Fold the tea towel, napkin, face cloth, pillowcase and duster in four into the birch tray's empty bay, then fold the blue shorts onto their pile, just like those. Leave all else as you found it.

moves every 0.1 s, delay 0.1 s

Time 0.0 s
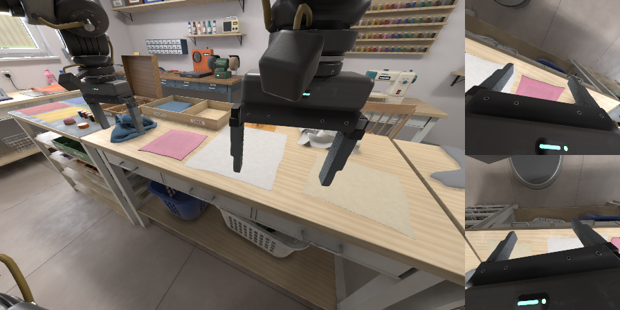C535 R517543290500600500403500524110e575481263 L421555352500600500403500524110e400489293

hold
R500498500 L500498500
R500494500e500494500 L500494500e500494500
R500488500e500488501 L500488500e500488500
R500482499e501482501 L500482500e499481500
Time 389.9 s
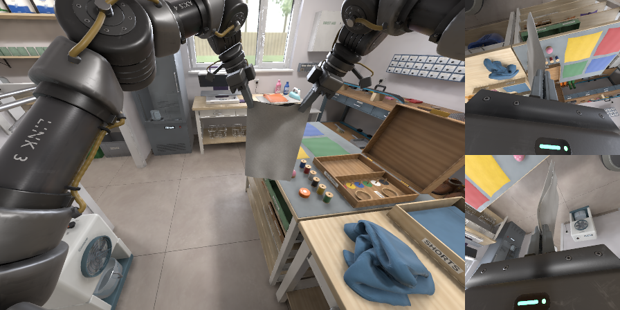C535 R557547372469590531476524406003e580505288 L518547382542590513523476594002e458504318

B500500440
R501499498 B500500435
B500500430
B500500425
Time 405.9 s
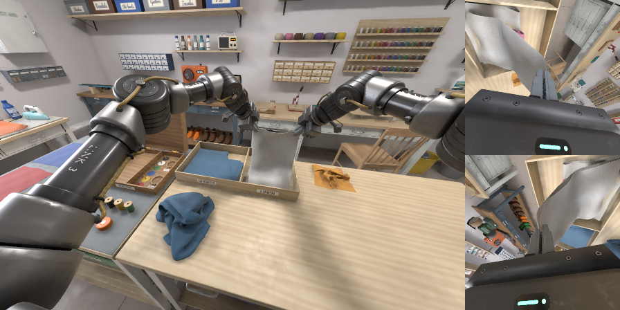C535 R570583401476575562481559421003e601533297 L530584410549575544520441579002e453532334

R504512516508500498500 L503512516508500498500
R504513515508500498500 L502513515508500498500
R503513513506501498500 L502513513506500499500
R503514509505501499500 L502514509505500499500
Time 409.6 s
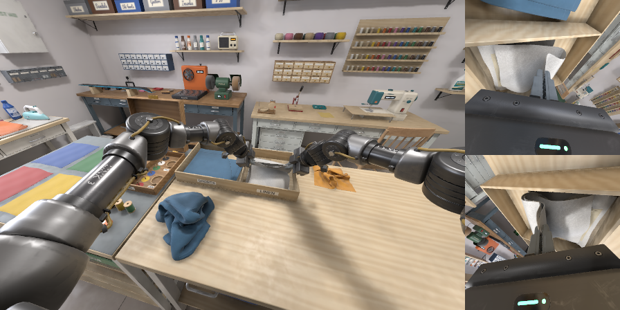C535 R568625393475578558480554418003e609555297 L528626402548578540520446581002e446554340

R498512489493500501500 L497512489493500502500
R498513488493500501500 L497512489494500502500
R498512489494500501500 L497512489494500502500
R498511490494500501500e496500502 L497511491494500502500
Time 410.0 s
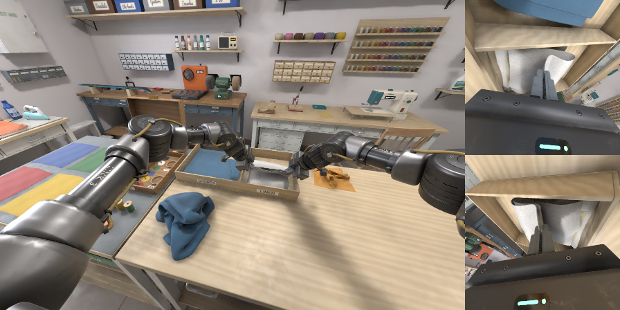C535 R567631388473583550479545413003e608557298 L527631398546583532521454586003e446556340

R498509493494501501500 L498509493494500502500
R499508494494500501500 L498509494495500502500
R499509494494500501500 L498509495495500501500
R499508494495500501500 L498508495495500501500
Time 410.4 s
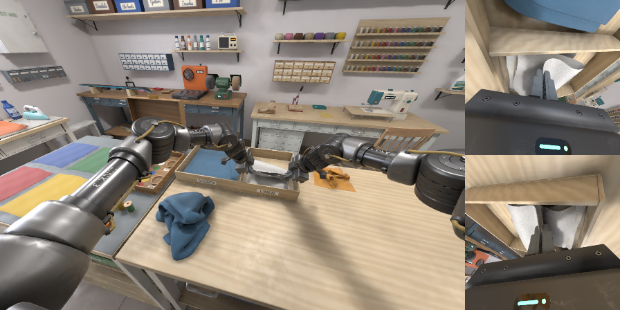C535 R566634386472586543478538410003e607557299 L526635395545585526522461589003e448557340

R499508495495500501500 L499507495495499502500
L499505496
hold
R500501499
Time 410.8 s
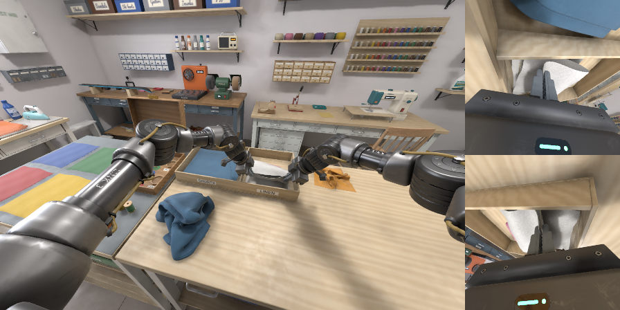C535 R566636385471587540478535409003e606558300 L526637394544587522522465591002e450558340

hold
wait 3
R500500497
R499499494 L499501499
R498498493 L499501498
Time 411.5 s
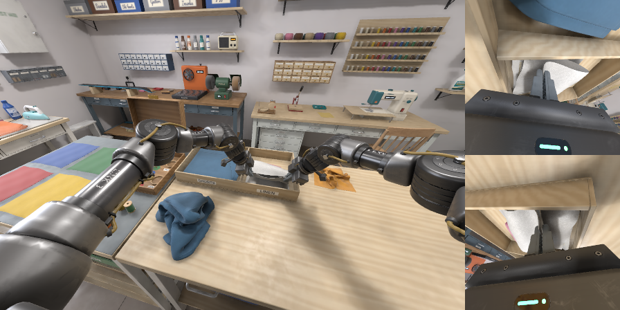C535 R565636383471587540478535409003e607558299 L526637394544587522522465591002e450558340

R498497493 L499501497
R498497493 L498501498
R498497494 L498501498
R499498496
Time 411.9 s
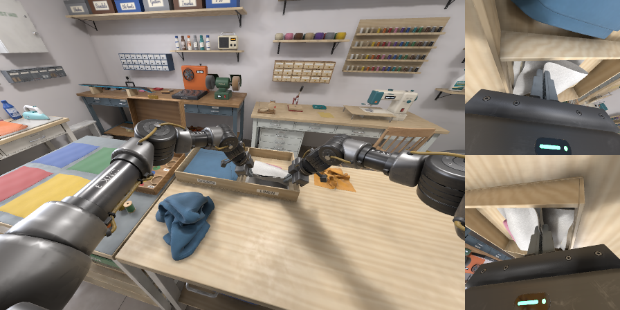C535 R565635381471587540478534409003e608557298 L526637393544587522522465591002e449558340

L499500500500500500500
L500500500
hold
hold
R500499498499500500510 L499500498499500501510
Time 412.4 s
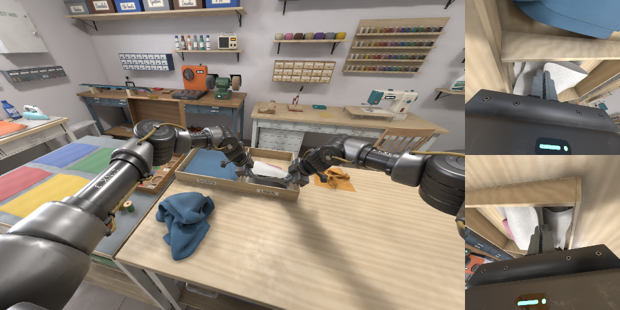C535 R564635381471587540478534409003e609557298 L526637393544587522522465591002e448558340

R499499496498500500512 L498499496499500501512
R499499494 L498499495498500501500
R498499494498500500509 L499498495498500500517
R499499495 L500499495498500500500
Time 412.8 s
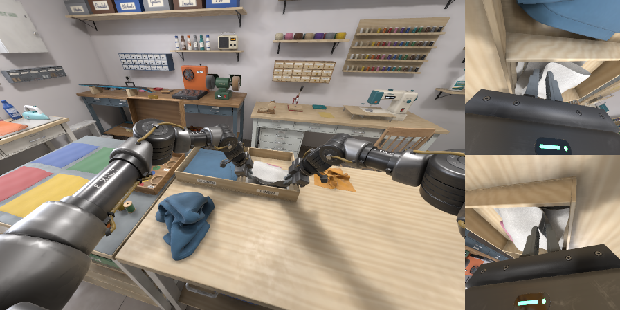C535 R564635379471588538478533408021e609556298 L525637391543588521522467592021e448558340

R499498496498500500500 L499498494e498493500
R499494495498500500500 L499493494498500501500e498491500
R499488494498500501500 L498486494498500501500e499487499
R499486492498500501500 L498485493497500501500
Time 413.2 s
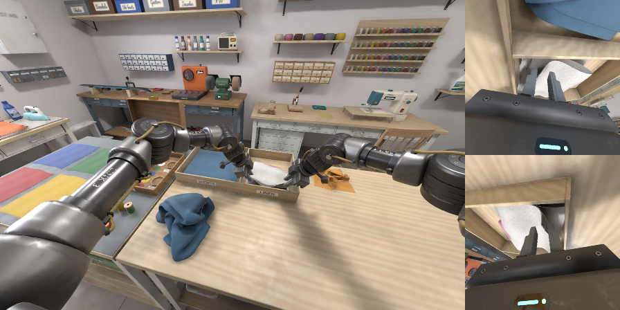C535 R564634377471589536478530407022e609555298 L525636389543589519522470593022e447556340

R499483493498500501503 L498482494498500500503
R499485493497500500500 L498483493497500500500
R499485493497500500507 L496483492497500501504
R500480489497500499500 L492478489497500503500
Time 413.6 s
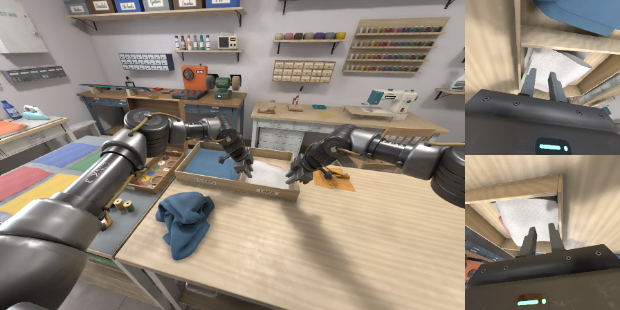C535 R564627374470589533477527406029e610551296 L524629387542589516523473594029e446551340

R502474483496501498504e504477494 L486472484498500504503
R503470479496501497500e504471492 L483468481498499505500
R503469478496501496504e503472492 L482468479498499505504
R503470478496501496500 L482469480498499505500
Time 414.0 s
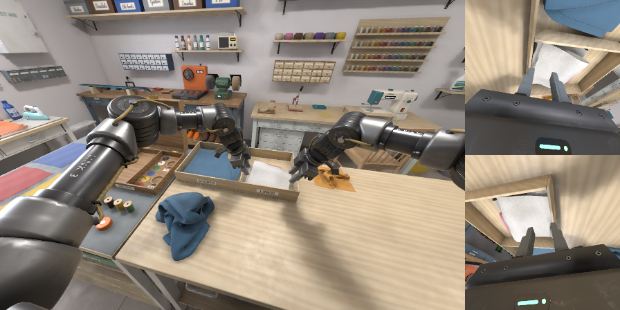C535 R564617368473592529477523406037e612543294 L518618381537592513523477595036e442543339

R503470480495501496503 L483469481498499505504
R503471480495501497500 L483469482497499505500
R502472481496501497500 L484471482497499505500
R502481486 L489480487
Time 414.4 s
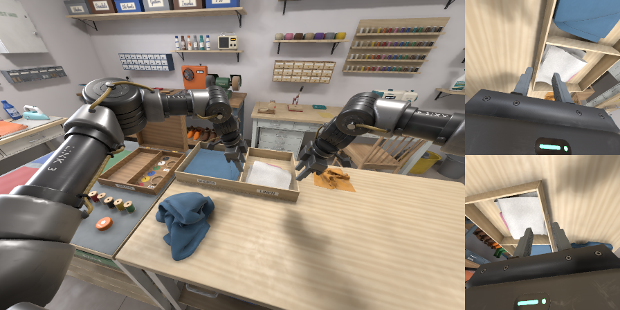C535 R565606360478594524476519405040e613534291 L511606373531594511523481595040e437533336

hold
R500500500499500500500
hold
R500501501
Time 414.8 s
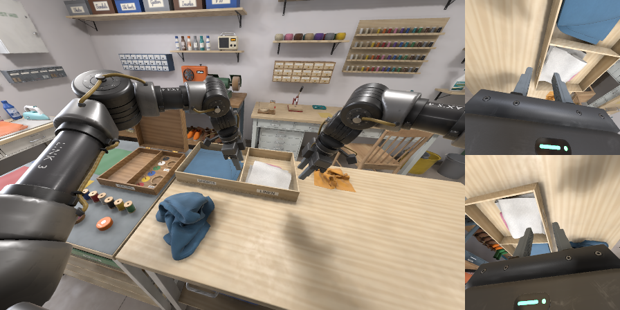C535 R565602357479595522476517404040e612530289 L509603371529595510523483596040e435529334

hold
hold
R500499498 L500499499
L500499500
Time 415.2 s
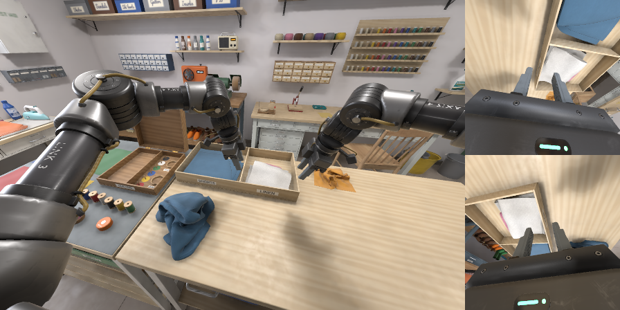C535 R566602357479595523476517404040e613530290 L510603371529595510523482596040e435529335

hold
hold
hold
R500500500 B501500502
B501500508
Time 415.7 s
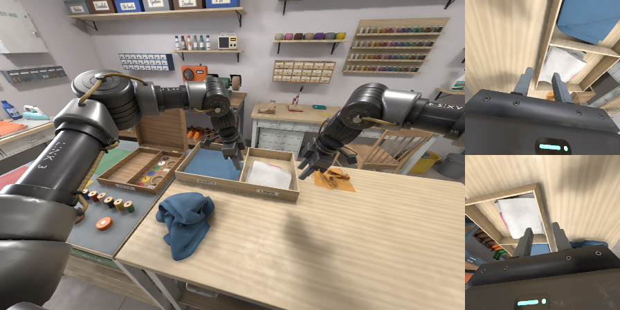C535 R565602357479595522476517404040e613530289 L510602371529595510523483596040e435529335

B500500518
B500500529
L497500500 B500500539
R497499500 B500500547
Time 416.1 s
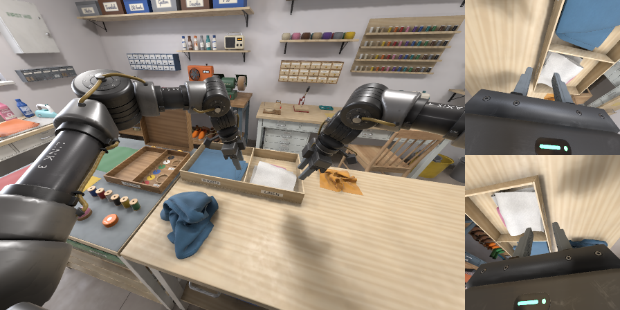C535 R565603357479595522476517404040e612530289 L509602371529595510523483596040e435529335

L497500500 B500500554
B500500561
R499500500500499500500 B500500569
B500500574
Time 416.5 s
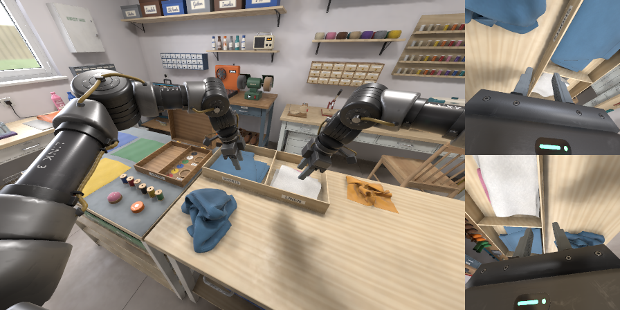C535 R565602357479595522476517404040e610530292 L509602371529595510523483596040e431529333

B500500578
B500500581
L499500499 B500500584
B500500585
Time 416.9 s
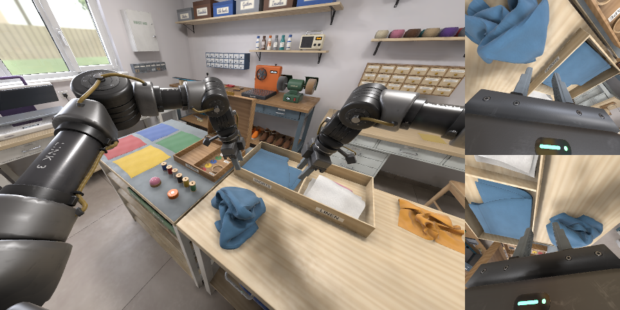C535 R565602357479595522477517404040e612530289 L509602371529595510523483596040e435529334

B500500583
B500500583
B500500581
B500500576
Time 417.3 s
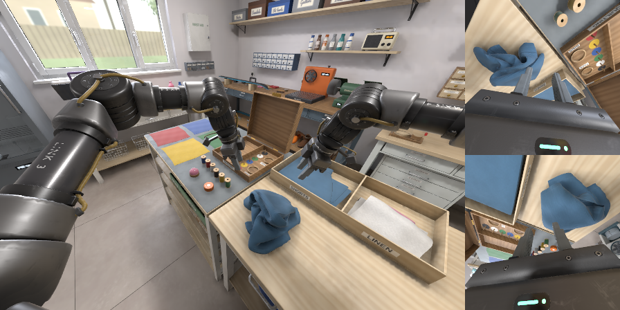C535 R565602357479595522477517404040e612530289 L509603371529595510523483596040e434529334

B500500571
B500500567
L501499500 B500500559
B500500552
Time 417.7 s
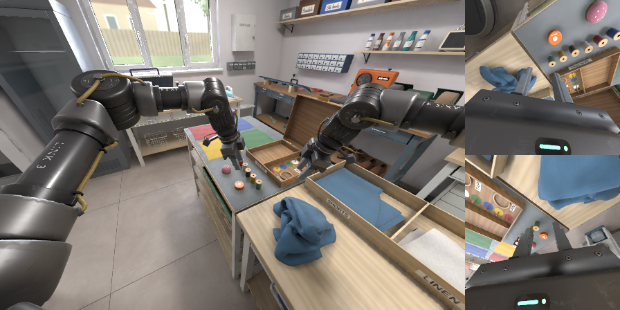C535 R565602357479595522477517404040e611530292 L509603371529595510523483596040e432529333

B500500544
R502500499 L501500499 B500500535
L502500499 B500500525
B500500515
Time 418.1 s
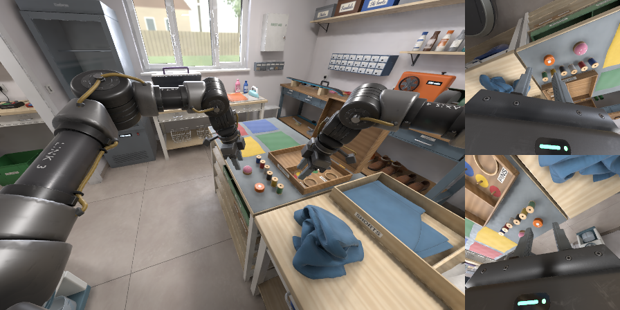C535 R565602357479595522477517404040e613530289 L509602371529595510523483596040e435529335

R502500499500501500500
L502500500 B495500501
B486500499
B476500500
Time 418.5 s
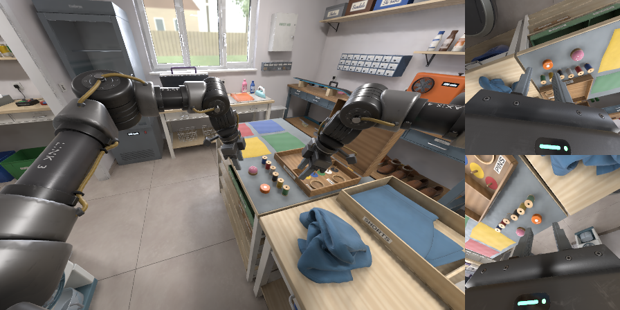C535 R565603357479595522476517404040e612530287 L509603371529595510523483596040e435529333

L498497496 B466500500
B457500500
B449500500
B443500500
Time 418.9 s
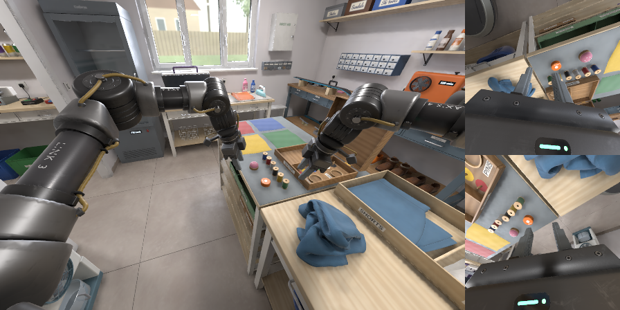C535 R565603357479595522476517404040e613530289 L509603371529595510523483596040e435529334

B437500500
R500499499 B433500500
B431500500
B428500500
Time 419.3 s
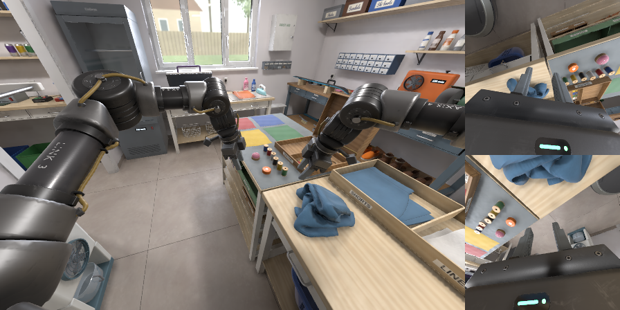C535 R565603357479595522476517404040e613530289 L509603371529595510523483596040e435529334

B427500501
B430500501
B433500501
B437500500
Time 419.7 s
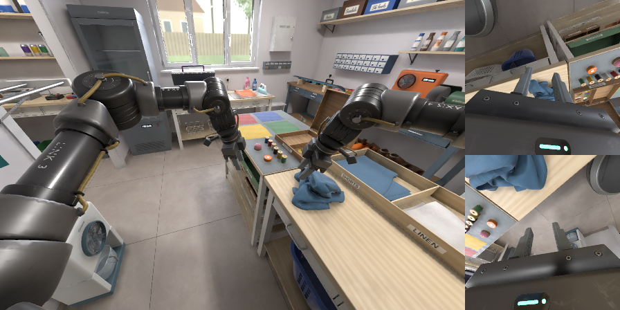C535 R566602357479595522476517404040e613530290 L509602371529595511523482596040e435529335

B442500501
B449500500
B455500500
B464500500
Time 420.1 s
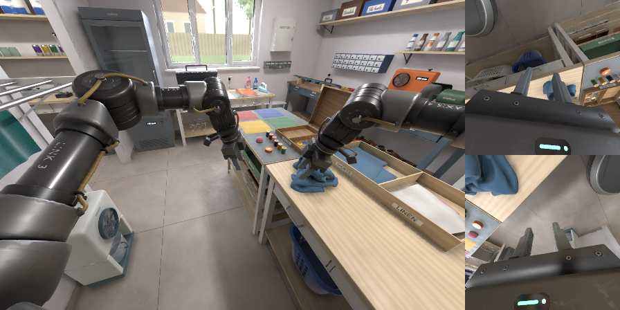C535 R566602357479595523476517404040e613530290 L509602371529595511523482596040e435529335

B473500501
B484500500
hold
B499500495
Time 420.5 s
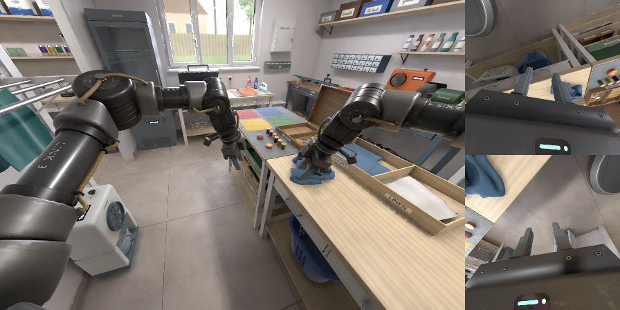C535 R566602357479595523476518404040e613530290 L509602371529595511523482596040e435529336

B500500488
B500500477
R502498497 B500500467
L502498498 B500500458
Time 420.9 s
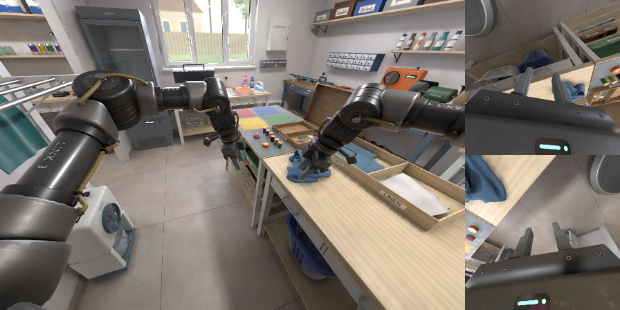C535 R566602357479595522476517404040e614530287 L510603371529595510523483596040e437529335

B500500450
R501501500 L502500500 B500500443
L501500500500501500500 B500500435
R501500499 L501500499 B500500429
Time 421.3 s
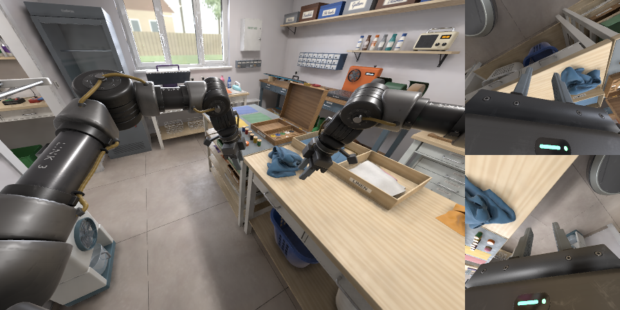C535 R566602357479595522476517404040e613530289 L510602371529595510523483596040e435529334

B500500425
B500500421
B500500418
L500499500 B500500415
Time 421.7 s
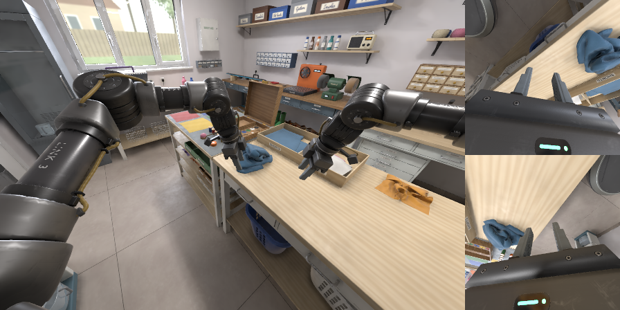C535 R566602357479595522476517404040e615530285 L510603371529595510524483595040e439529336

R500499499 B500500415
B500500415
B500500418
L500500499 B500500421
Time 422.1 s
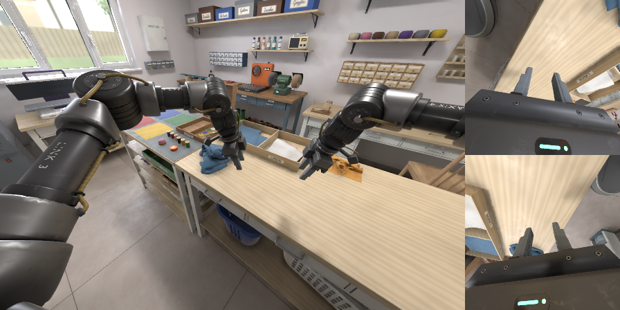C535 R566602357479595522476517404040e613530289 L510602371529595510524483595040e436529334

B500500425
B500500429
B500500436
B500500442
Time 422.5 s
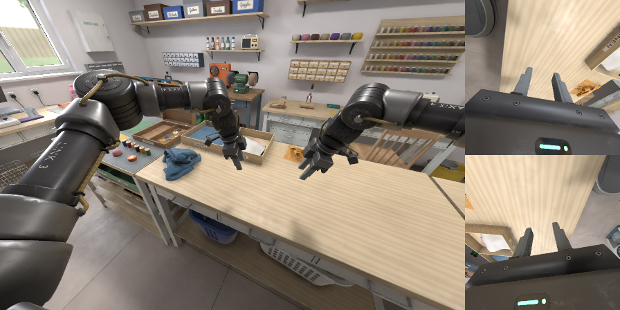C535 R566602357479595522476517404040e613530289 L510602371529595510524483595040e435529335

R499500500 L499499500 B500500451
L498500500 B500500459
B500500467
R498500500 L498500500 B500500477
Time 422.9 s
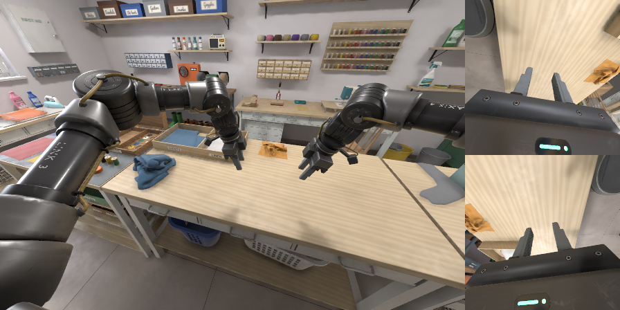C535 R566602357479595522476517404040e613530289 L510602371529595510524483595040e435529335

B500500486
R498500501 L498499500500499500500
R498499501 L498500500
L498500500
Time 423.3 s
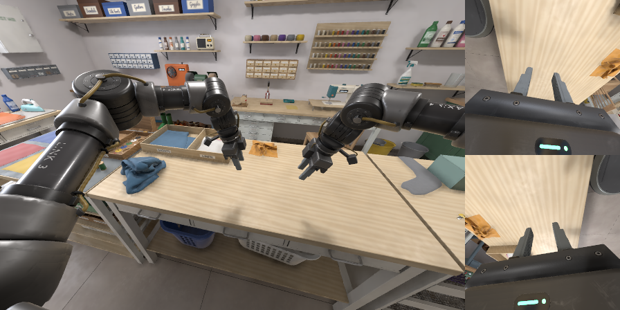C535 R566602357479595522476517404040e612530289 L509602371529595510523483596040e435529335

hold
hold
hold
B502500500
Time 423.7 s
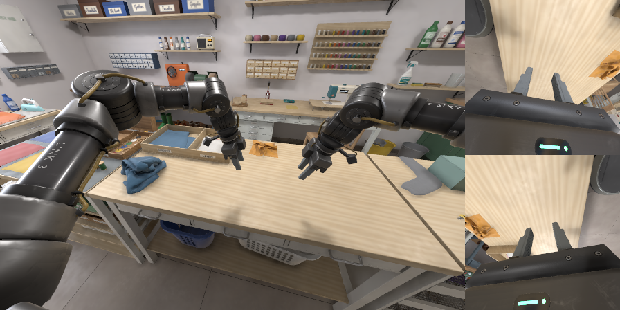C535 R566602357479595522476517404040e613530289 L509602371529595510523483596040e435529335

B510500500
B523500500
B536500500
B547500501
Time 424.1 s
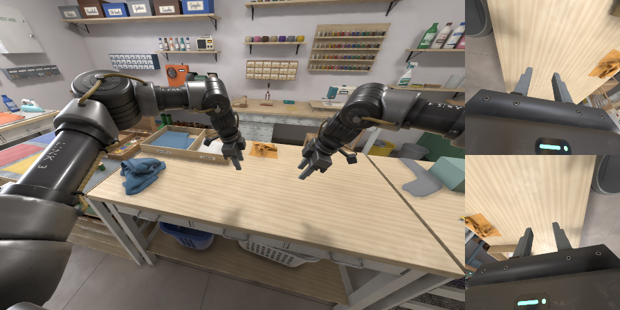C534 R566601358479595523476518405040e613531291 L510602371529595511523482596040e436529337

B555500501
B561500501
B561500501
B559500501
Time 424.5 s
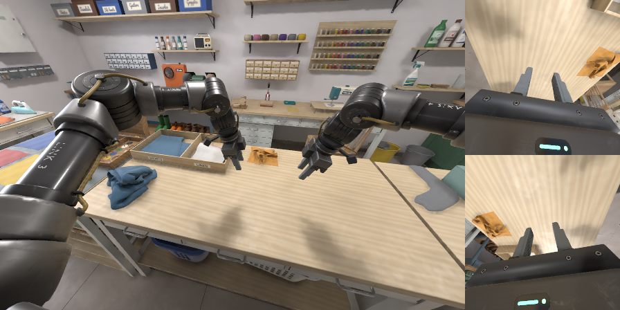C535 R566602357479595522476517404040e613530289 L509603371529595510523483596040e435529334

B553500500
B545500500
B534500500
B520500501
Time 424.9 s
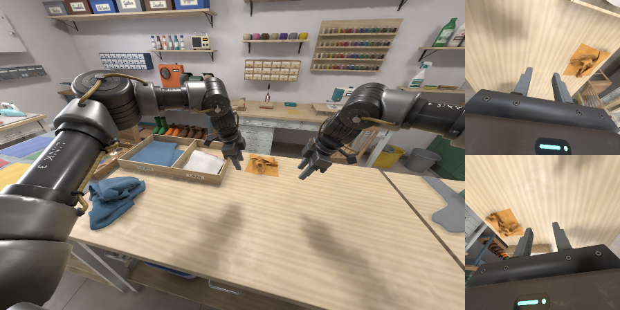C535 R566603357479595522476517404040e613530288 L509603371529595510523483596040e435529334

B508500500
hold
hold
hold
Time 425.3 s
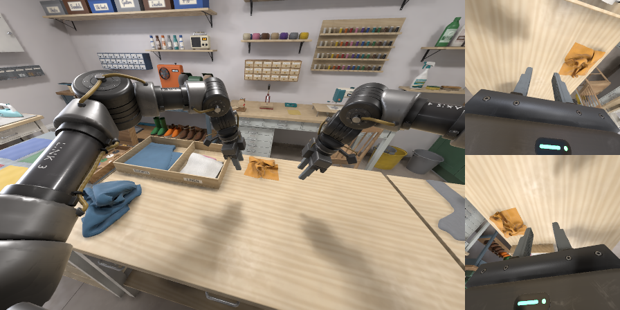C535 R566602357479595522476517404040e613530290 L509602371529595510523483596040e435529335

hold
hold
hold
hold
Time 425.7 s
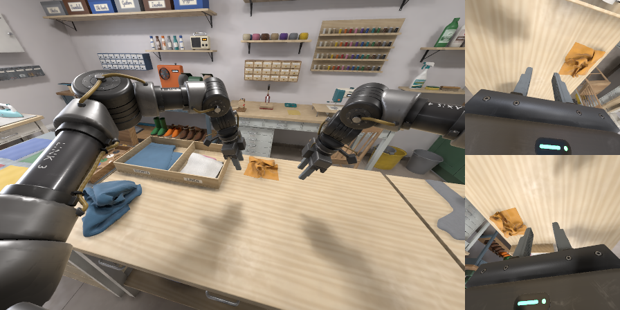C535 R566602357479595522476517404040e613530289 L509603371529595510523483596040e435529334

hold
hold
hold
hold
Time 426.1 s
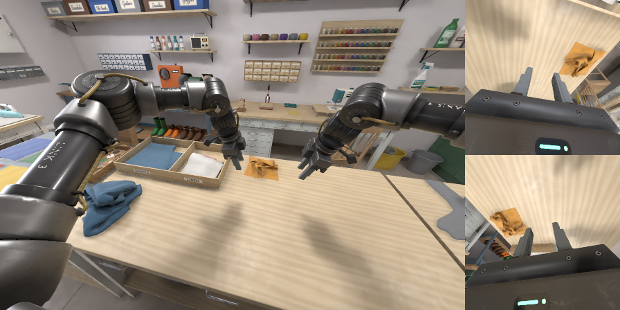C535 R566602357479595522476517404040e613530289 L509602371529595510523482596040e435529335

hold
hold
hold
hold
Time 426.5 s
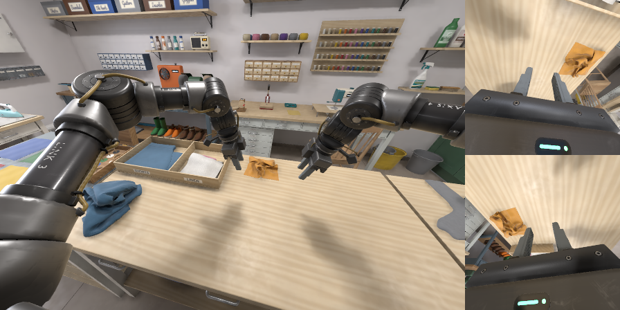C535 R566602357479595522476517404040e613530289 L509602371529595510523483596040e435529335

R497510512503501498494 L504510510504499501493
R495520523507501495487 L508520521508499501486
R493527530509501493500 L510527527510498502500
R493527532509501493480 L510527528511498502494
